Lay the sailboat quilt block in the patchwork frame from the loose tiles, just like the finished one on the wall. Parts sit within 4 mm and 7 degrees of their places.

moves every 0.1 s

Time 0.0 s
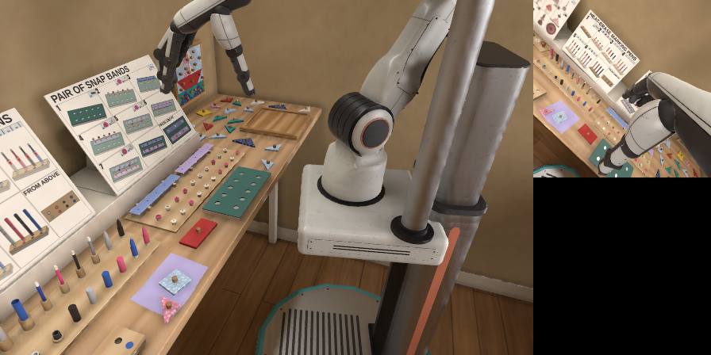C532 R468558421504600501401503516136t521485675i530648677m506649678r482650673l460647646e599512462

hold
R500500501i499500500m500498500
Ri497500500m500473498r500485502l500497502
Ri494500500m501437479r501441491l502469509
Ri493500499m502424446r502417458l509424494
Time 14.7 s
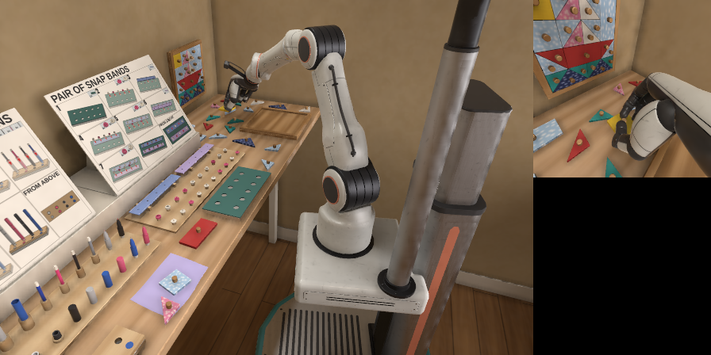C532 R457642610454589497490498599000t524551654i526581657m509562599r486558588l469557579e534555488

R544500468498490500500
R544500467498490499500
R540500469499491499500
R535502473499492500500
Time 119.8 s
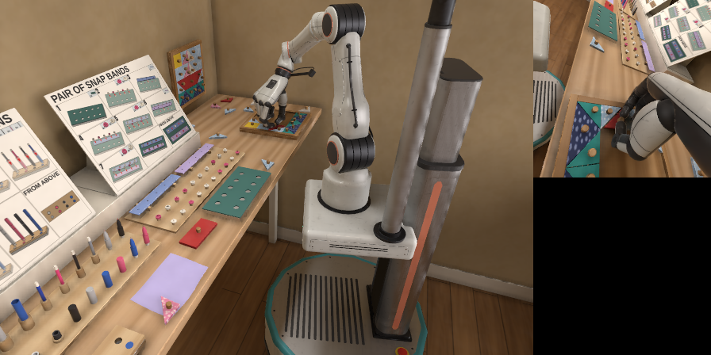C532 R509654581504600503427505432000t525550654i526580656m509562598r486558587l469557579e553547522

R504502499498500506500
R503502498
hold
R500501499
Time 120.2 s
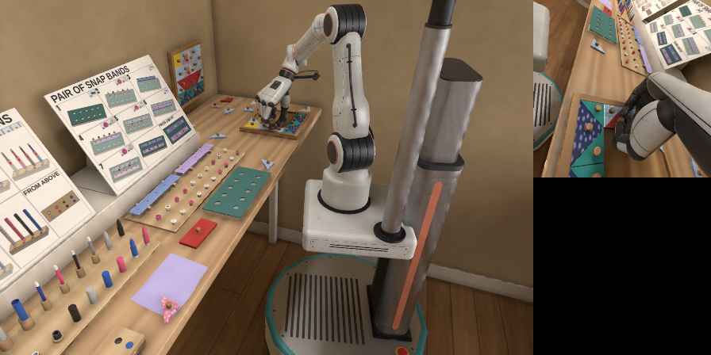C532 R510655580499600501427500432000t525550654i526580656m509562598r486558587l469557579e554547523

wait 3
Rt500501500i500499500
Rt500500499i500499500
Rt500499500i500501500
Rt500498500i500502500
Rt500497500i499503500
hold
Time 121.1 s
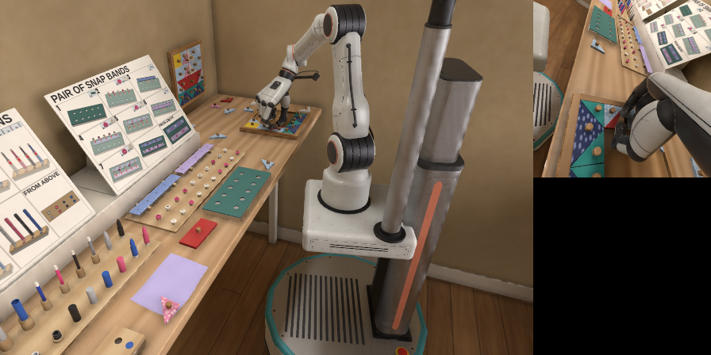C532 R510655580499600501427500432002t525548654i526582656m509562598r486558587l469557579e554547523

Rt500499500i499502500
Ri500502500
R500496499t500501500
R500491499
R497485500500500501500i500501500m500500503r500500502l500499502
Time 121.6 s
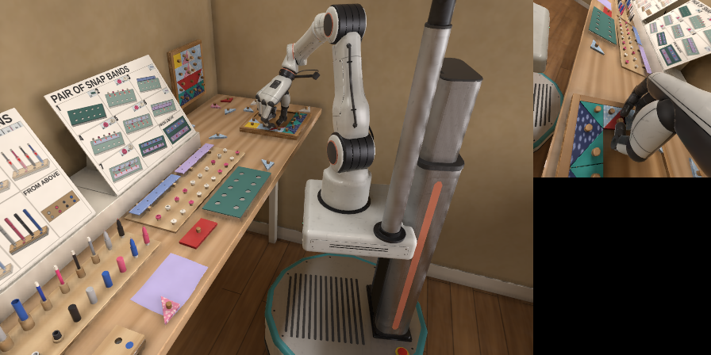C532 R510653580499600501427500432004t525548654i526584656m509562598r486558587l469557579e554547522

R490481500501501501500r500500503l500500502
R479483500502502502500m500500503l500500502
R466489500503503503500m500500503r500500503l501500502
R454494501505504505500m500500503r500500503l501500502
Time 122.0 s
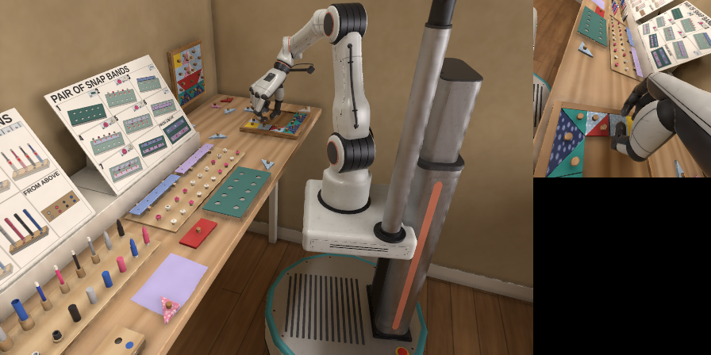C532 R501647581496600504425500434004t525548654i526585656m509562602r486558591l469556582e553546519

R445496501506505507500m500500503
R440498500507505507500r500499502l500499502
R439500501508505508500
R439499502509505508500m500500501
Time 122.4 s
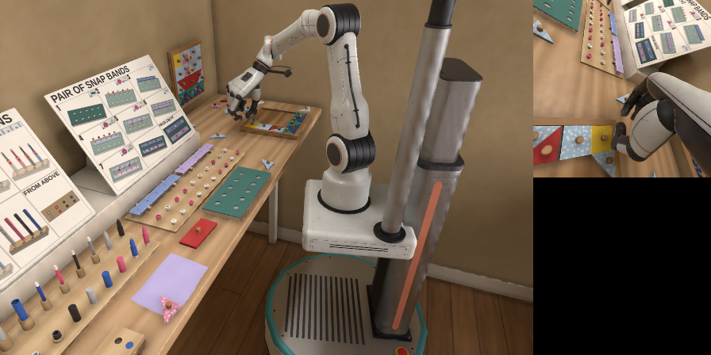C532 R475647582489599513420499440004t525548654i526585656m509562605r486557594l469555584e549547519

R438497502509506508500l501500500
R437496501509506508500
R438498500509505509500
R438499501509505509500
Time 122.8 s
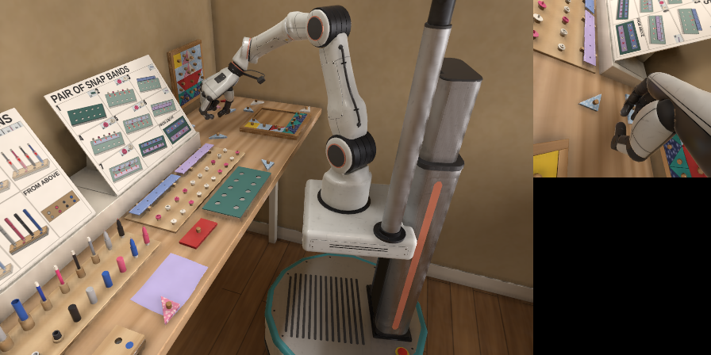C532 R450647584484596524416499446004t525548654i526585656m509561605r486557594l470555585e542548519

R439499501509505508500
R442500500509505507500
R452501499508504507500
R466502499506503506500
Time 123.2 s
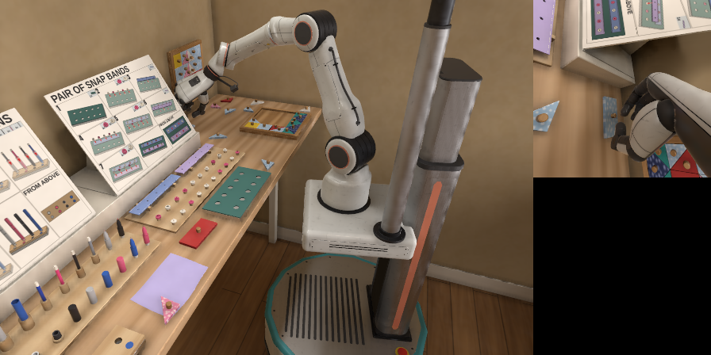C532 R422648585478590537412498452004t525548654i526585656m509561605r486557594l470555585e533551520

R478505500505502504500
R489504500
R496502500
R500499500501500502500
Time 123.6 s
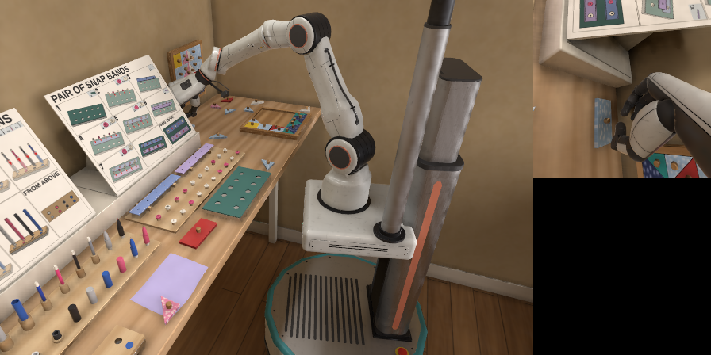C532 R415649586476588541411498454004t525548654i526585656m509561605r486557594l470555585e530553521

hold
hold
R501507499
R500515499
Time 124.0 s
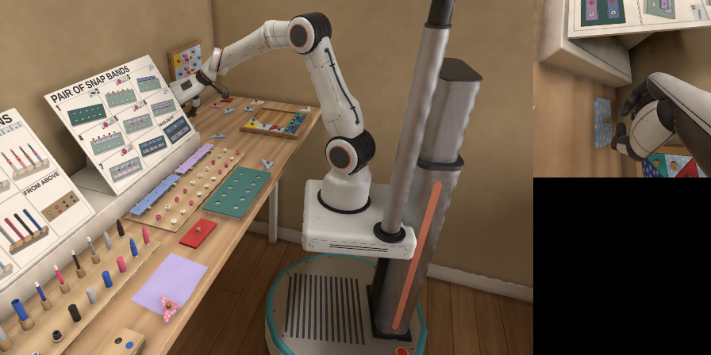C532 R415650586476588542411497454004t525548654i526585656m509561605r486557594l470555585e530553521

R500518499
R501516500
R502512500
R501508500
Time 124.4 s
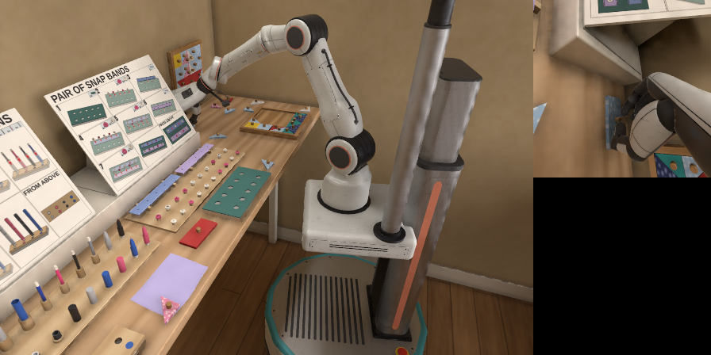C532 R415658586476588541411497454004t525548654i526585656m509561605r486557594l470555585e528554523

hold
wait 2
Rt500502500i500498500
Rt500504500i500495500
hold
